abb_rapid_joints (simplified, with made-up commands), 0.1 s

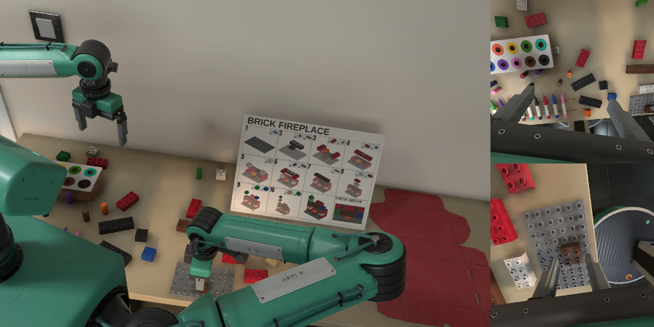R joints 102 48 -121 135 -100 69 -19, 387 -192 50, 0 1 -100, -96 -27 0, 39. L joints 108 42 -90 109 107 -97 68, 522 168 285, 0 0 -100, 0 -100 0, 110. Torso joints 565. Base. Camera -157 -418 1012, 70 20 -68, 37 -92 11
T_ROB_R: MoveAbsJ [102.5,48.2,-120.8,135.4,-99.8,68.6,-19.0], v10, fine, tool0;
T_ROB_R: g_MoveTo 39.5;
T_ROB_L: MoveAbsJ [108.3,41.8,-89.7,109.1,107.0,-97.2,68.5], v10, fine, tool0;
T_ROB_L: g_MoveTo 110.0;
Set_torso [564.7];
Set_base [0.0,0.0,0.0];

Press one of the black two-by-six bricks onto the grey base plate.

T_ROB_R: MoveAbsJ [103.4,44.3,-117.6,135.5,-96.4,70.0,-13.9], v200, fine, tool0;
T_ROB_L: MoveAbsJ [108.2,41.8,-89.7,109.1,106.9,-97.2,68.4], v10, fine, tool0;
Set_base [0.2,0.1,0.0];
